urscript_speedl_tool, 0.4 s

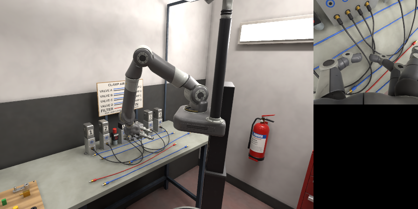R -148 617 1242, 13 85 51, 98 -20 8, 17, tips 0 -22 157, 30 124 157, 0 19 160, -30 125 157. Base. Camera 720, 1 27 96, 100 -2 0

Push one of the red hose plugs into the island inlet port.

speedl(in_tool([0.023, 0.265, 0.088, -0.29, -0.14, 0.67]), a=5)
rq_move(226)
set_thumb([0.000, 0.000, 0.000])
set_index([0.000, 0.000, 0.000])
set_middle([0.000, 0.000, 0.000])
set_ring([0.000, 0.000, 0.000])
set_base([0.000, 0.000, 0.000])
